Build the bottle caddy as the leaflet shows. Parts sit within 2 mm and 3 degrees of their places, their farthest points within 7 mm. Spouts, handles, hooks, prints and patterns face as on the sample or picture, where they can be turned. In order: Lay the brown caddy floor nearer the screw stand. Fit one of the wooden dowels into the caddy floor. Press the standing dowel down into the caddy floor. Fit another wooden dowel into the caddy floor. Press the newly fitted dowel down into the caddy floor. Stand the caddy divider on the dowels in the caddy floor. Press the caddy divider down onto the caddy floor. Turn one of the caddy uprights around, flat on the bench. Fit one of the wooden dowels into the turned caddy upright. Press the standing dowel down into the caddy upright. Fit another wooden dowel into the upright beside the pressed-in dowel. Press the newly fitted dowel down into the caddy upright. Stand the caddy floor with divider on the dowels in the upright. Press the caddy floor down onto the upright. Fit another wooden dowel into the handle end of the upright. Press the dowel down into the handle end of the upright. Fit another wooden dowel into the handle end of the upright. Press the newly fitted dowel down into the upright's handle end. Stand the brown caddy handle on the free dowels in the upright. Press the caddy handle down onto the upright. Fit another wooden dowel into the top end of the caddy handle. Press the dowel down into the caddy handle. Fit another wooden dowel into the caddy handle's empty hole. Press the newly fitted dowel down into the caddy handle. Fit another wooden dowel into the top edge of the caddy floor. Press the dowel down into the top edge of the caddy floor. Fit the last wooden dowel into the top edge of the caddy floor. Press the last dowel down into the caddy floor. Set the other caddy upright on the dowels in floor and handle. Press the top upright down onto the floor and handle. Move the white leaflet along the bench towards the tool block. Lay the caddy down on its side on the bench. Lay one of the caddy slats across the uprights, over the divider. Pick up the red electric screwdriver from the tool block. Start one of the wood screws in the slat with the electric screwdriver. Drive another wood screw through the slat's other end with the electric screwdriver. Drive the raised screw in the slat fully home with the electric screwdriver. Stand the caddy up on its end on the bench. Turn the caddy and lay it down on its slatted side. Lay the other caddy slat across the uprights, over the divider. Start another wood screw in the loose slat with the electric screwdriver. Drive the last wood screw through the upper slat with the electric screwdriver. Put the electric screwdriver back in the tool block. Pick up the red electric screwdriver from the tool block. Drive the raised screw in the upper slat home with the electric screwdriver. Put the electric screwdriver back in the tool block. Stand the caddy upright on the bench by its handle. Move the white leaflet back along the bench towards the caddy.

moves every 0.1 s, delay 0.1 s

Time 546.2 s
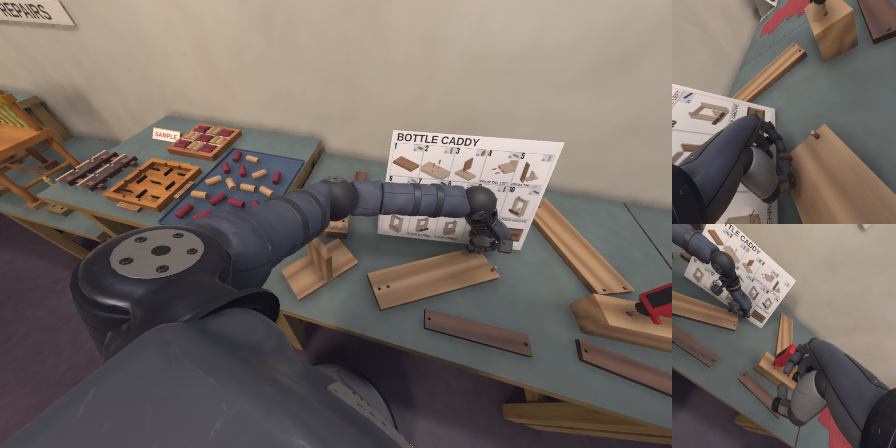C551 R639562257500600500519500598007t518531606i518562607m507544574r490541566l479539560e622552165 L605635341500600501401500487008t518471607i519440608m507456565r490458557l478459551e501583340 E540551

L500499500m500501507r500501504l500501504
L500497500t500498500m499500506r500500503l500501503
L500493500r500500502l501502503
L501489501m500499503r500500502l501501503
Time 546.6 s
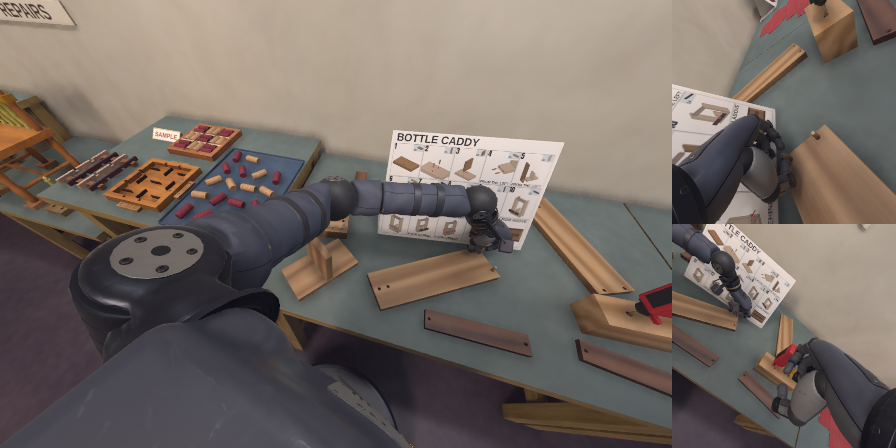C551 R639562257500600500519500598007t518531606i518562607m507544574r490541566l479539560e622552165 L605634341500600501401500487006t518469606i518437608m506457573r490459562l478461556e501583341 E540551

L503487501r500500502
L507489500r500500502
L509495499499500500500r500500502l500500502
L507503499r500500502
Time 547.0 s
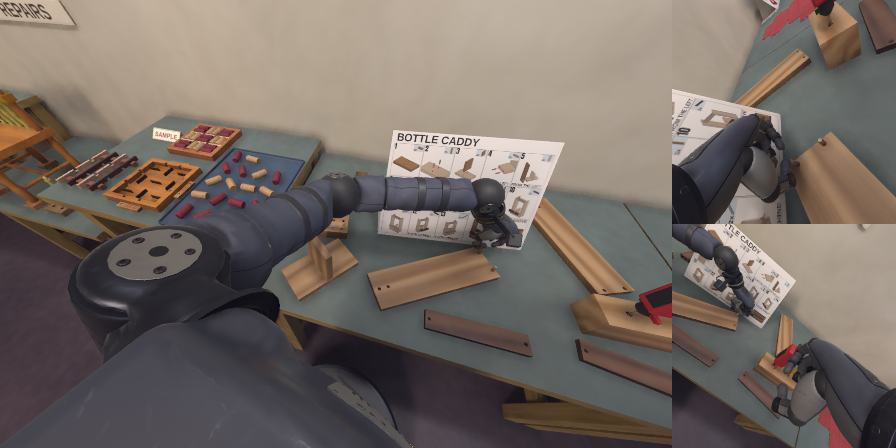C551 R639562257500600500519500598007t518531606i518562607m507544574r490541566l479539560e622552165 L608629341500600500401500486007t518469606i518437608m507456574r490460565l479461558e504581340 E540551

L503508500
L500511501
L500511500
L500514500
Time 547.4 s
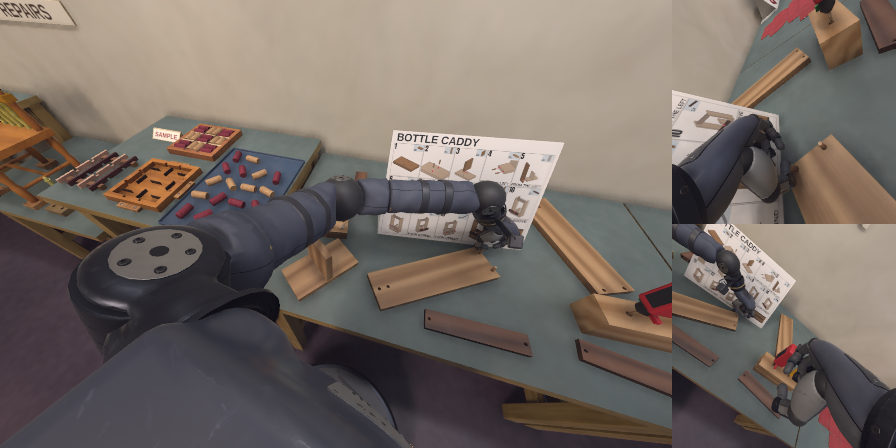C551 R639562257500600500519500598007t518531606i518562607m507544574r490541566l479539560e622552165 L609632341501600500401501487006t518468605i518437608m507456574r490459566l479461560e505582339 E540551

L500516500
L500517500t500501502
L500516501
L500516501t501503505
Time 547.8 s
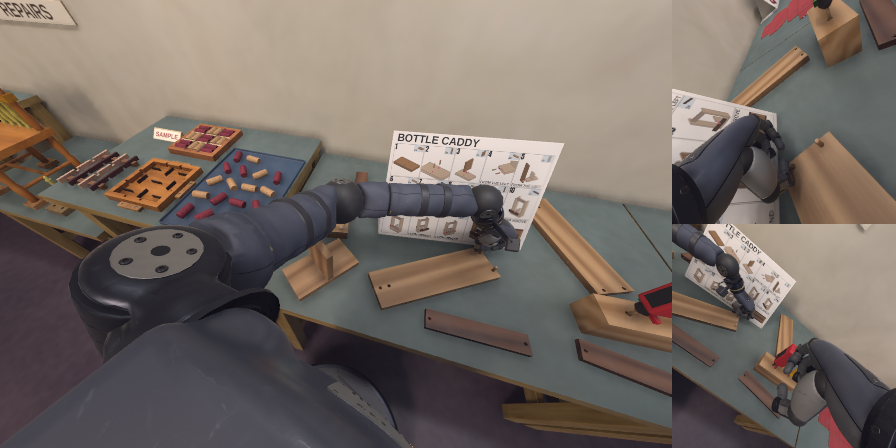C550 R639562257500600500519500598007t518531606i518562607m507544574r490541566l479539560e622552165 L609634341501600500401501487004t517466603i518437608m507456574r490459566l479461560e506583339 E540551

hold
Lt501504506
Lt501505507
hold
Lt501506507
L500515501t501506508
L499512501t501507508
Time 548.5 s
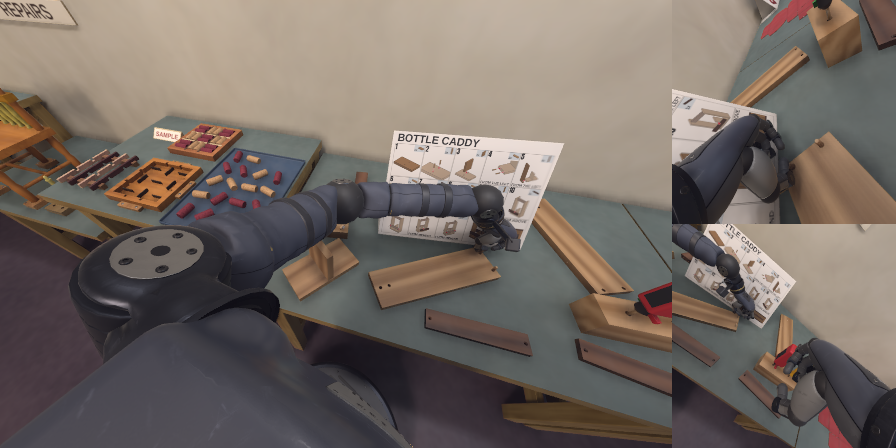C550 R639562257500600500519500598007t518531606i518562607m507544574r490541566l479539560e623552165 L610634341501600500401501487005t517467604i518437608m507456574r490459566l479461560e506583339 E540551

L499508501t501507508
L499499501
L498490501t502508507
L498479501t501507505
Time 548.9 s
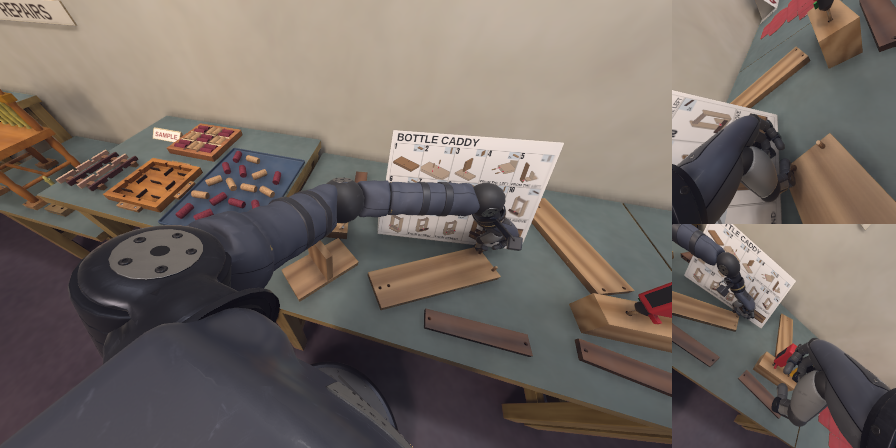C551 R638562257500600500519500598007t518531606i518562607m507544574r490541566l479539560e622552165 L609632341500600500401500487008t518470609i518437608m507456574r490459566l479461560e505582339 E540551

L499471500t500501500
L500474499t499496495e500486506
L500483500t499495494
L500493500
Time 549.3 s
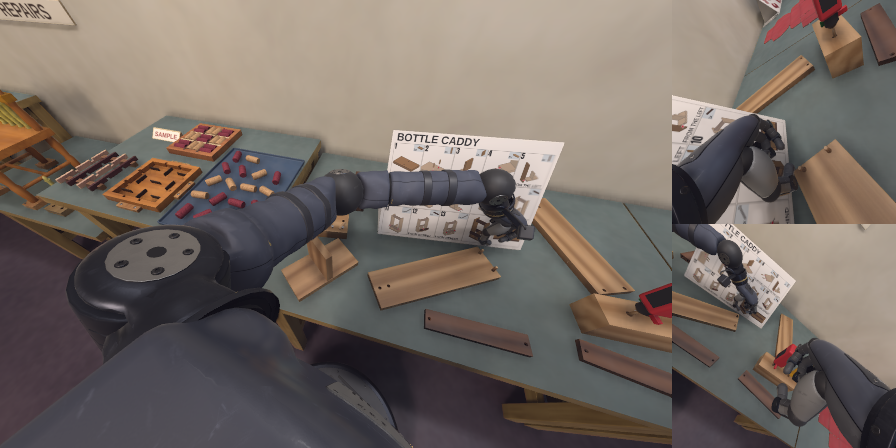C551 R639562257500600500519500598007t518531606i518562607m507544574r490541566l479539560e622552165 L609622341500600500401500487010t518472609i518437608m507456574r490459566l479461560e505577341 E540551

Lt500498498
hold
hold
L500500500i500499500
Lt500505506i499490505m499499505r500500502
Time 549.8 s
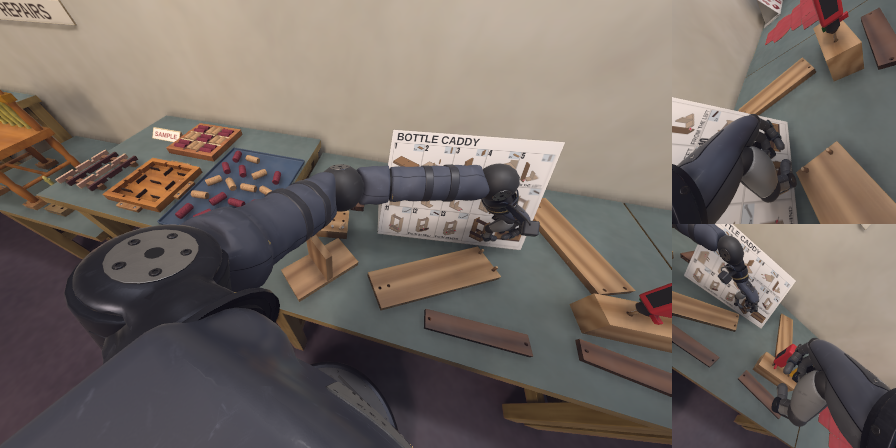C551 R639562257500600500519500598007t518531606i518562607m507544574r490541566l479539560e622552165 L609621341500600500401500487007t518469606i518437608m507456574r490459566l479461560e505576341 E540551

R500500500 Lt500527516i498471510m498486526r499498518l501501507
Lt498552510i501452505m497450540r496473543l499491532
Lt497556497i504447495m498428530r494432543l494455544
Lt495540487m500433508r497421522l489419520
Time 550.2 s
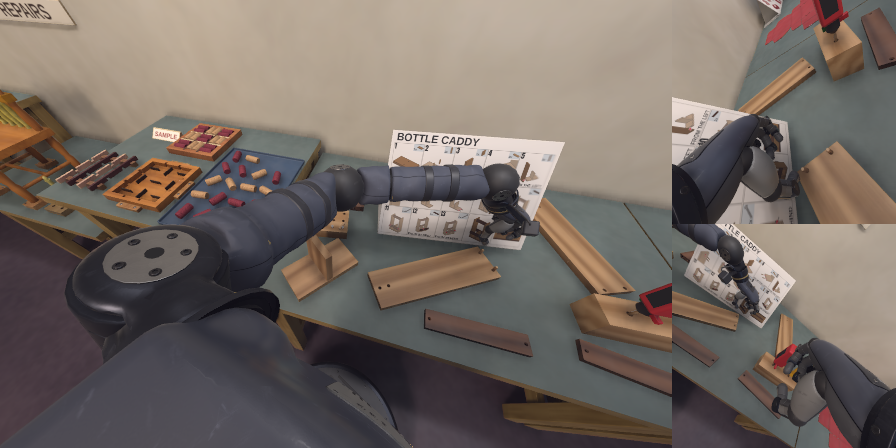C551 R639562257500600500519500598007t518531606i518562607m507544574r490541566l479539560e622552165 L609621341500600500401500487078t517506622i517398617m504428611r488448599l479460581e505576341 E540551

Lt498520488i503481492m501461495r500437496l492427495
Lt500507493m500481493r503471490
Lt501503496r502487493l501489490
L498500500500501500500t501497503i500506505m500503504r501503504l503504504
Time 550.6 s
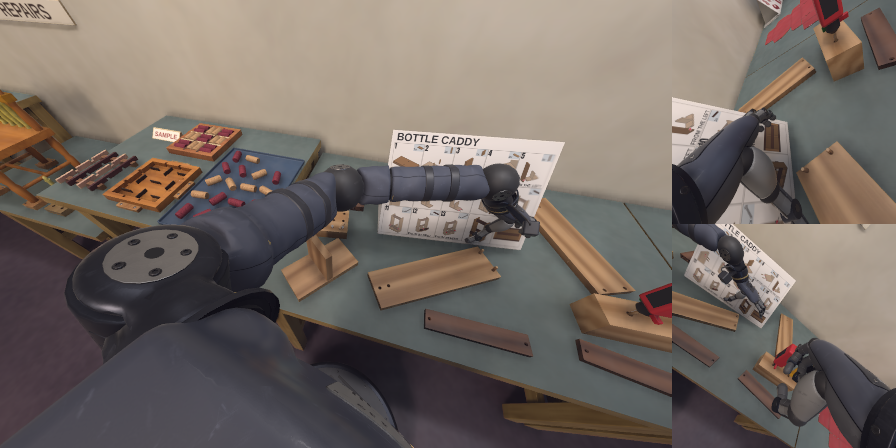C551 R639562257500600500519500598007t518531606i518562607m507544574r490541566l479539560e622552165 L609621341500600500401500487096t514536608i521371608m504372610r487373607l469380589e504576341 E540551

L494500500500502500500t500488509i500514511m500511510r500511509l502508508
L487500500500504500500t500488509i500514510m500512509r500512510l501509508
L476499499499508501500t500489507i500512508m500512508r500512508l500505504
L466498499499511502500m500506504r500505504l500504503
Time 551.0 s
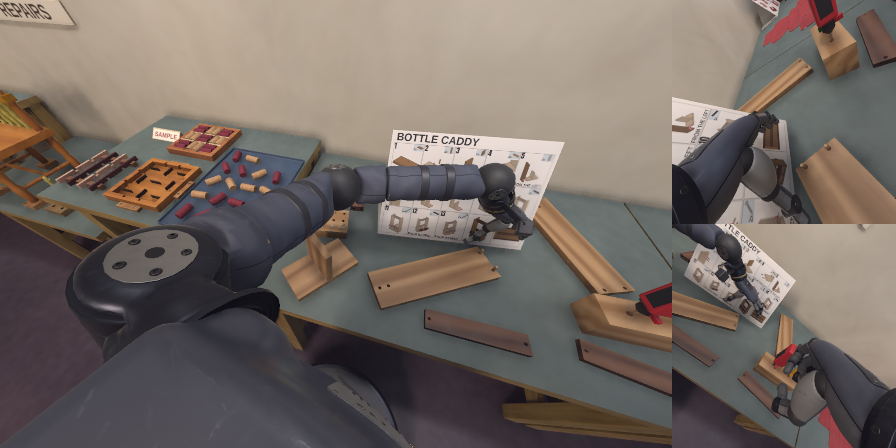C551 R639562257500600500519500598007t518531606i518562607m507544574r490541566l479539560e622552165 L605621341500600500400500491096t515525615i521384618m504382618r488382615l472388597e499577344 E540551

L456498499498514502500t500496502m500504503r500504502
L451499498498516502500t500497502m500502502
L448500499498517502500t500500501i500502501m500501501
L449499498498518503500t500501499i500504502m500503501
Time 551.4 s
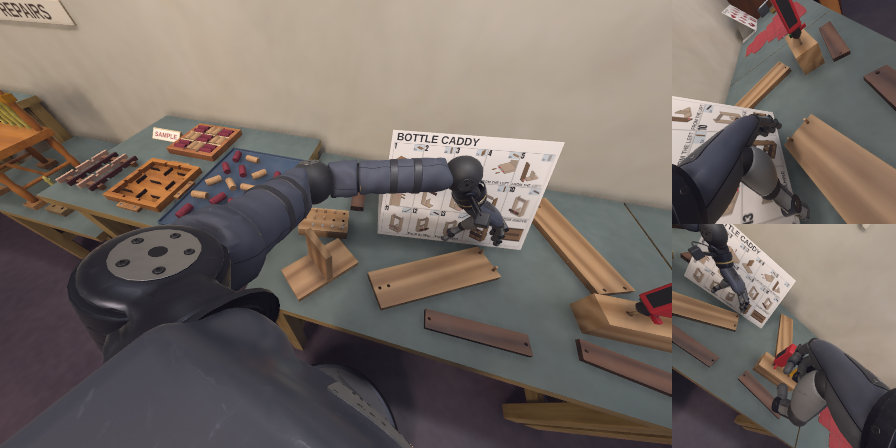C551 R639562257500600500519500598007t518531606i518562607m507544574r490541566l479539560e622552165 L586620340497600498401498512096t515519619i521388621m504387622r488387618l472391599e482579350 E540551

L449499498497518503500t500501500i500501500m500501500
L449498498497517503500t500498501i500499500e461495507
L448499498497516503500i500498499
L448499498498516503500
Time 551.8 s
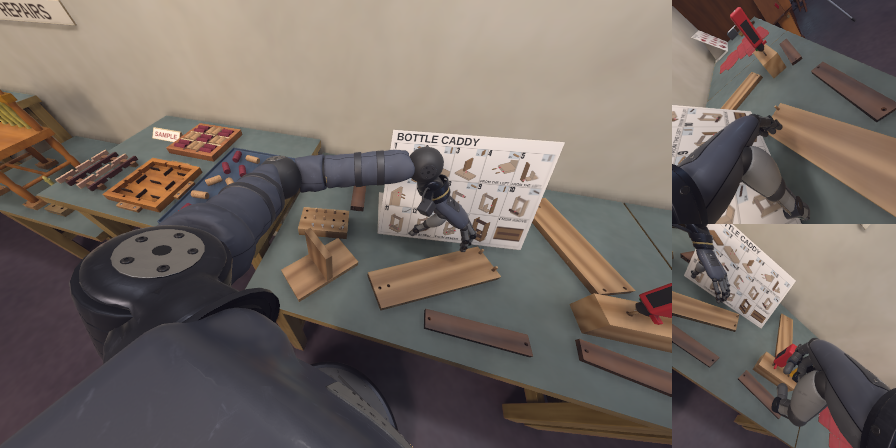C551 R639562257500600500519500598007t518531606i518562607m507544574r490541566l479539560e622552165 L564620339493600496407495537096t515519620i521389621m504389623r488387618l472391599e465578353 E540551

L448500498498515502500
L448500498498513502500
L448502498497512501500
L448504498497511500500
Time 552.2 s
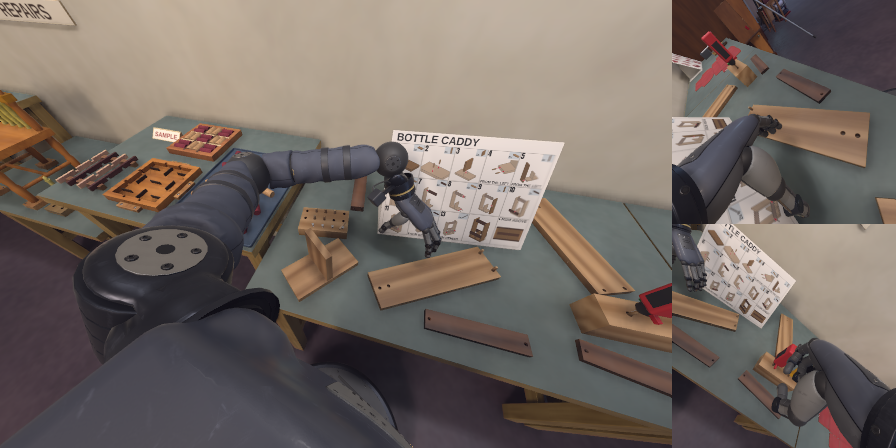C551 R639562257500600500519500598007t518531606i518562607m507544574r490541566l479539560e622552165 L542620338490599496417494556096t515518620i521389621m504389622r488387618l472391599e447576352 E540551

L448506499497512500500
L449508499496513500500
L450510499495513499500
L451512498495513498500
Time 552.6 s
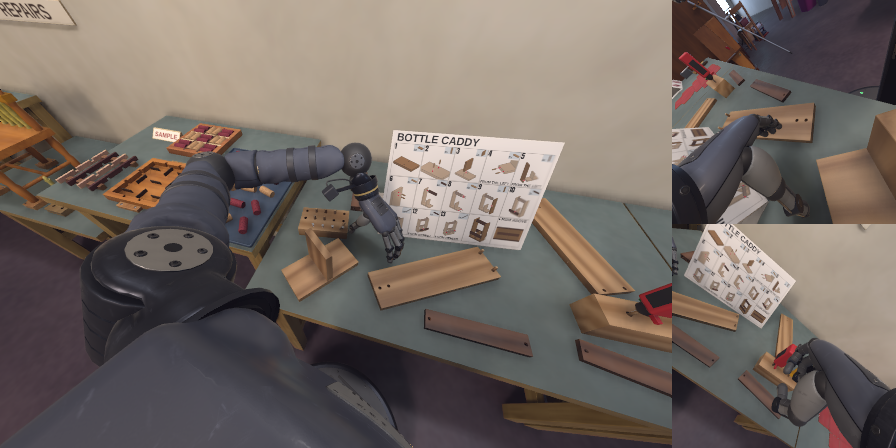C551 R639562257500600500519500598007t518531606i518562607m507544574r490541566l479539560e622552165 L520622337491599493429498570096t515518620i521389621m504389622r488387618l472391599e430573348 E540551

L456512499495512498500
L464511499496511499500
L476508499497508499500
L486505500498505499500
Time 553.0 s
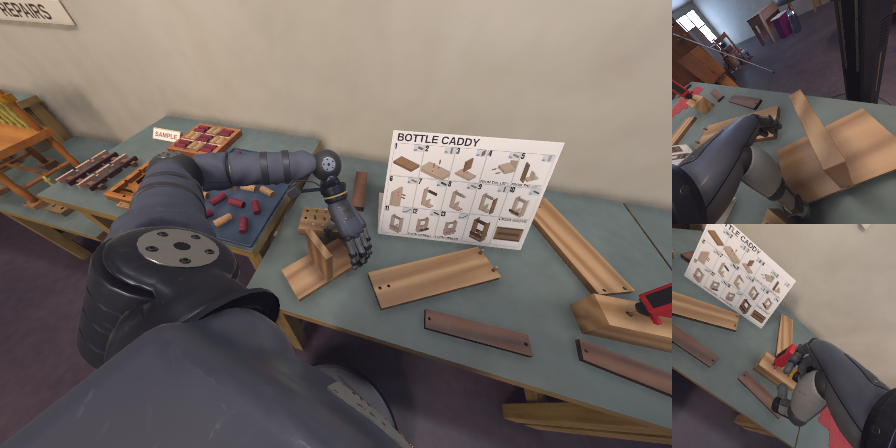C551 R639562257500600500519500598007t518531606i518562607m507544574r490541566l479539560e622552165 L503627336492599488442505581096t515518620i521389621m504389622r488387618l472391599e420570343 E540551

L493502500
hold
L500500500
hold
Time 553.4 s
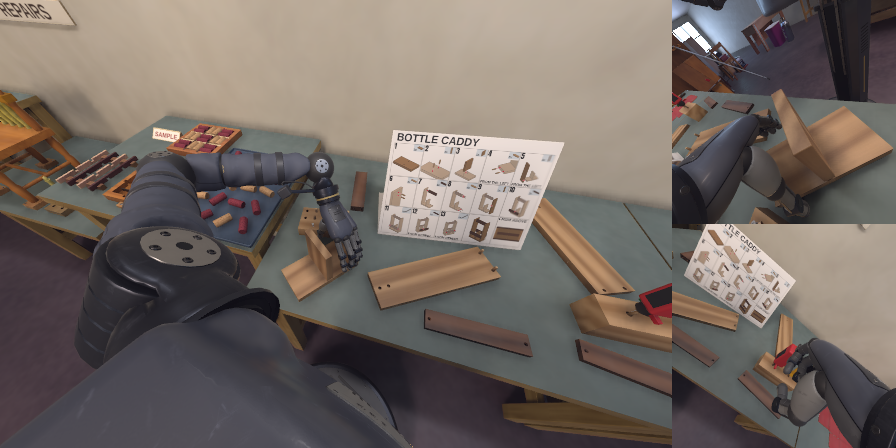C551 R639562257500600500519500598007t518531606i518562607m507544574r490541566l479539560e622552165 L500628336492599487444506583096t515518620i521389621m504389622r488387618l472391599e419570343 E540551

hold
L500503500
L501507499e503499502
L501512498500500501500
L501513499
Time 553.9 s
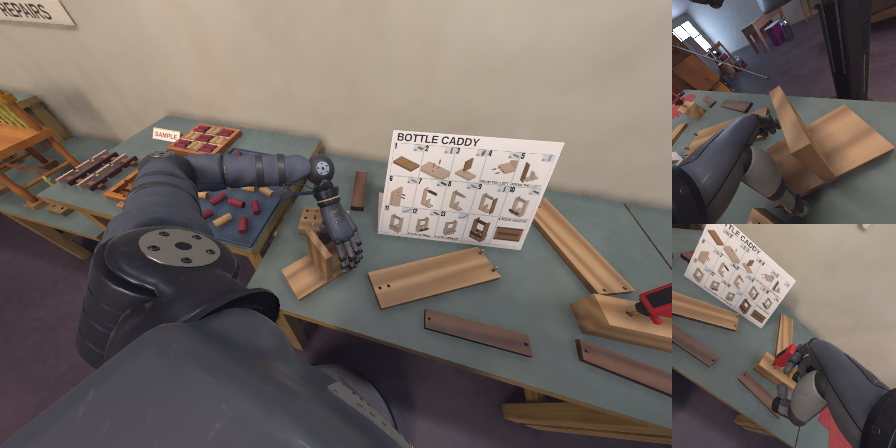C551 R639562257500600500519500598007t518531606i518562607m507544574r490541566l479539560e622552165 L500631336492599487444506583096t515518620i521389621m504389622r488387618l472391599e420570343 E540551

L500514499
L499513499
L499511500
L500507500
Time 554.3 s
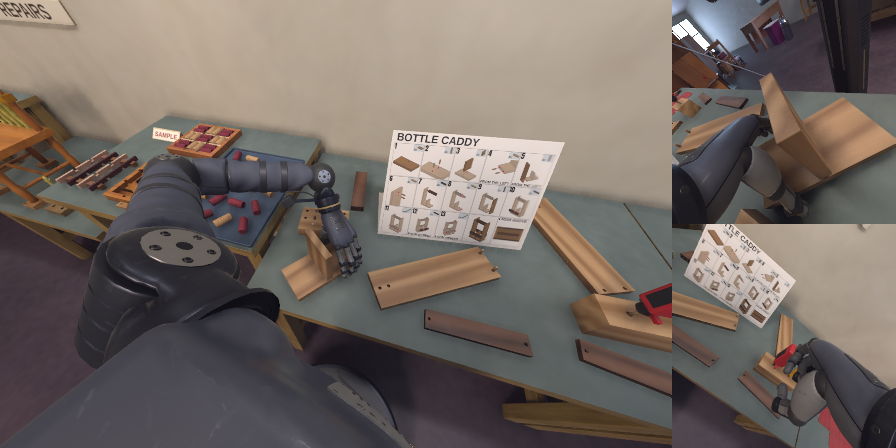C551 R639562257500600500519500598007t518531606i518562607m507544574r490541566l479539560e622552165 L500636336491599487444506583096t515518620i521389621m504389622r488387618l472391599e421572343 E540551

L501504500
hold
L500500500
Lt500496502i500503502m500504502r500504502l500504503
Lt500487504i500511504m500512503r500512503l501510506
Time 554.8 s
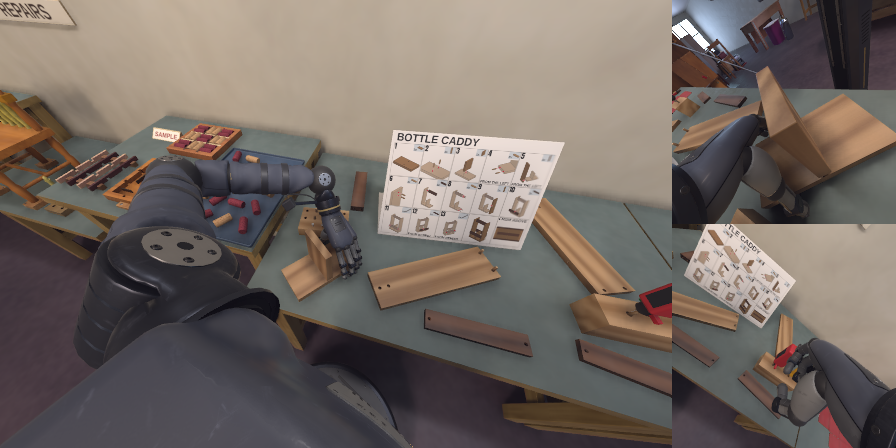C551 R639562257500600500519500598007t518531606i518562607m507544574r490541566l479539560e622552165 L500637336491599487444506582096t515518620i521389621m504389623r488387618l472391599e421573343 E540551

Li500512504r500511503
Lt500488502i500510502m500510501r500509502l501508505
Lt500499500i500500501m500501500r500508501
Lt500491502i500509502m500503500r500506500l500503502
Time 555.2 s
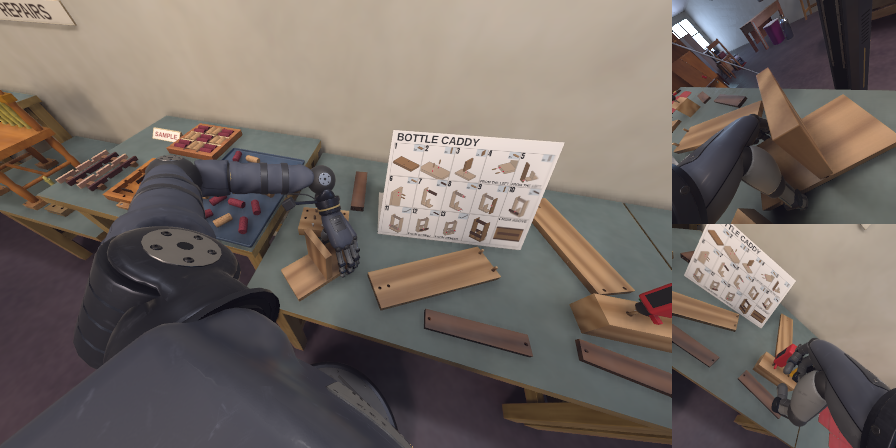C551 R639562257500600500519500598007t518531606i518562607m507544574r490541566l479539560e622552165 L500637336491599487444506583096t515511622i521399625m504399625r488399621l472401605e421572343 E540551

Lt500475504i500517503m500506501r500503501
Lt501462502i500523502m500510500r500504501
Lt501462502r500505501
Lt501456503i499526500m500515499r500504501l500505502
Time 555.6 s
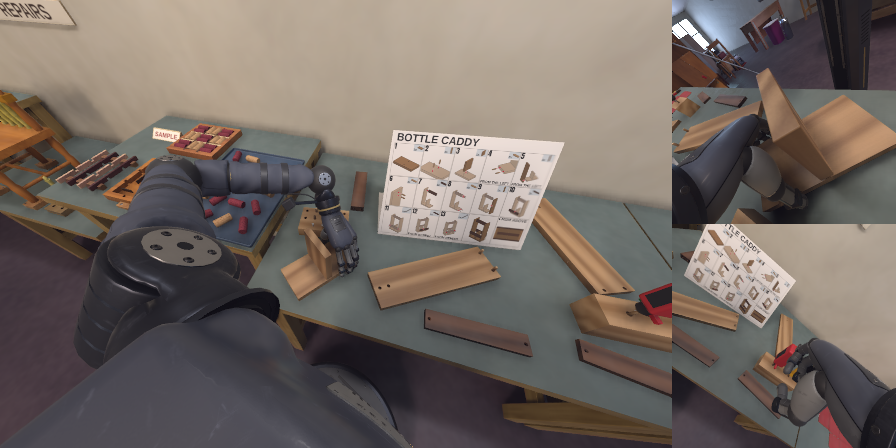C551 R639562257500600500519500598007t518531606i518562607m507544574r490541566l479539560e622552165 L500637336491599487444506583095t515510623i521400625m504400625r487400622l473403606e421572343 E540551

Lt501458503i499527500
hold
Ll500503501
hold
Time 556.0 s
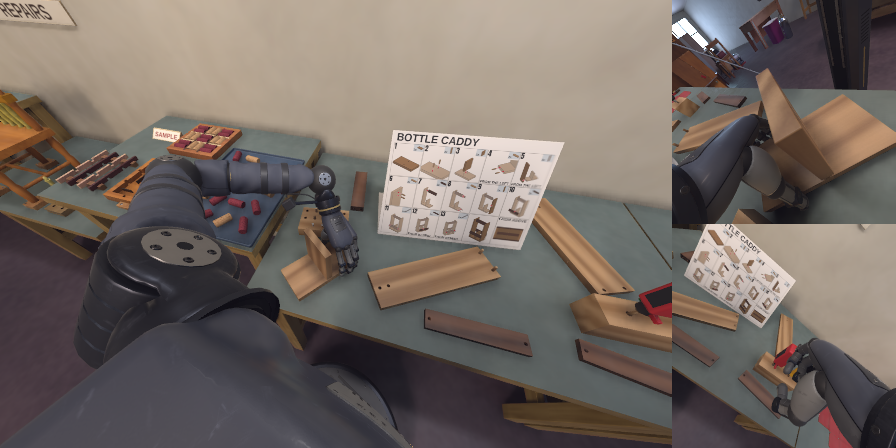C551 R639562257500600500519500598007t518531606i518562607m507544574r490541566l479539560e622552165 L500637336491599488444505583095t516512623i521401625m504401625r487401622l472406607e421572343 E540551

L499498500
L499494500
L500488500499500499500
L501481500500500498500t499456503i500525501m501514500r501503500l500502501
L504475500501501496500
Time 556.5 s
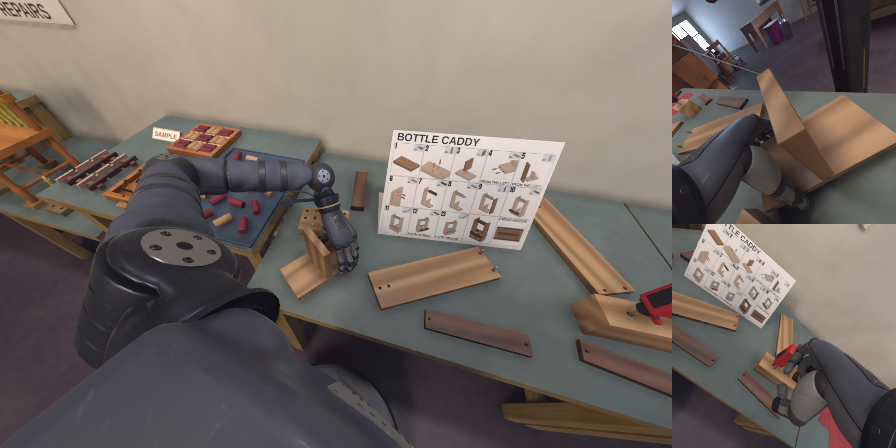C551 R639562257500600500519500598007t518531606i518562607m507544574r490541566l479539560e622552164 L500633336493599488444506583095t516512623i521401625m504401625r487401622l472405607e419571343 E540551

L507473499502503494500
L514475499504504490500
L521476498505505487500
L530477498506506485500
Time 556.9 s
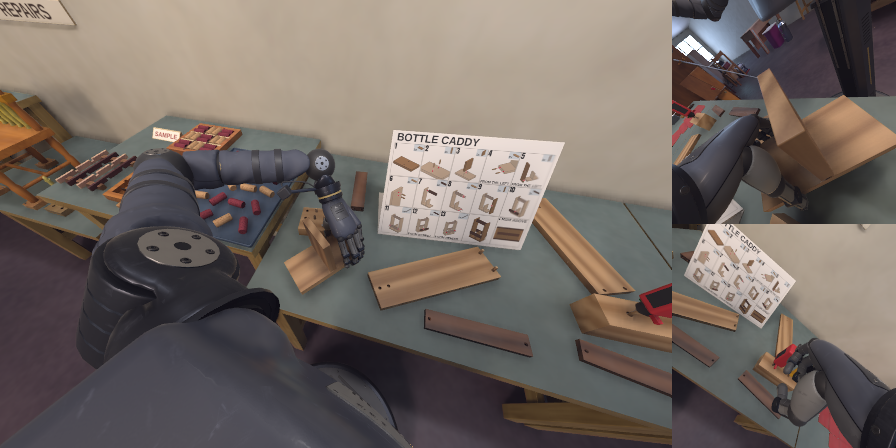C551 R639562257500600500519500598007t518531606i518562607m507544574r490541566l479539560e622552165 L506622336507600494450509586095t515512623i521401625m504401625r488400622l473405607e419568343 E540551

L537478498506506484500
L542478497506505484500
L544478497506504484500
L545479497506503483500e523507509
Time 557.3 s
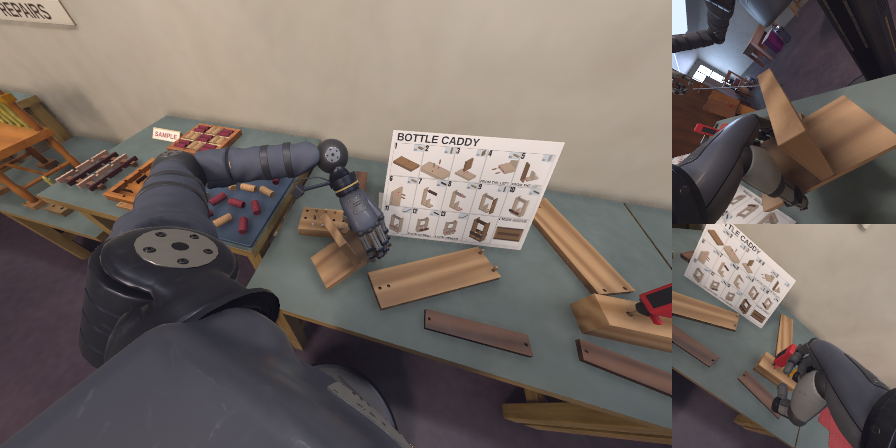C551 R639562257500600500519500598007t518531606i518562607m507544574r490541566l479539560e622552165 L525613335530595502459511591095t515512623i521401625m504401625r488400622l473405607e426572346 E540551

L546479497506503483500
L545480497506503483500
L545481497506503483500
L545482497506502483500
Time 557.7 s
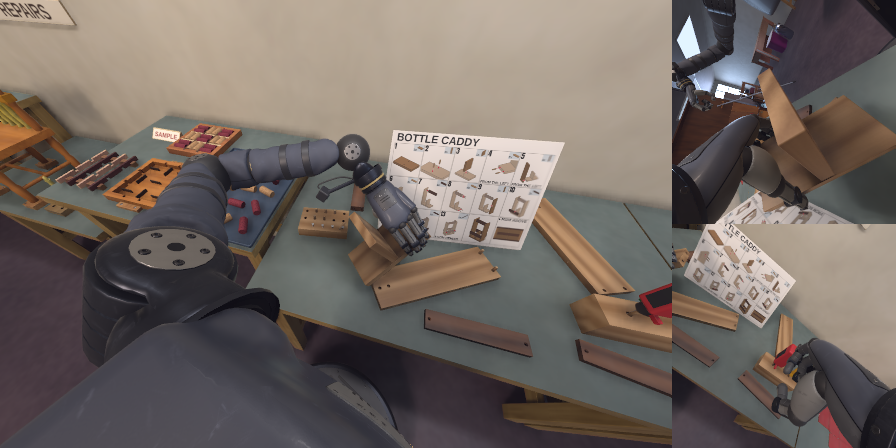C551 R639562257500600500519500598007t518531606i518562607m507544574r490541566l479539560e622552165 L545605334554584508467513593095t515512623i521401625m504401625r488400622l473405607e437577349 E540551

L545482498506502483500
L545484498506502483500
L546485497506502483500
L547487497506502483500e532512500
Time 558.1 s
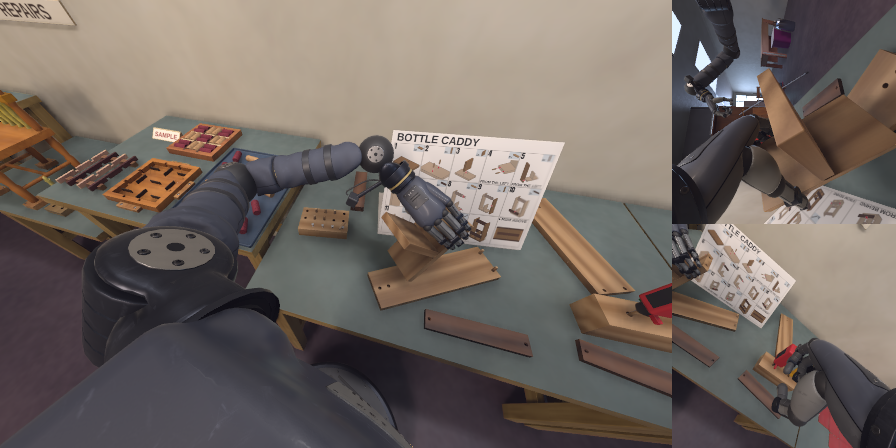C551 R639562257500600500519500598007t518531606i518562607m507544574r490541566l479539560e622552165 L566598333573567513473512595095t515512623i521401625m504401625r488400622l473405607e450583350 E540551

L547487497507502483500
L547487497507501483500
L547488497507501483500
L546490498507501483500
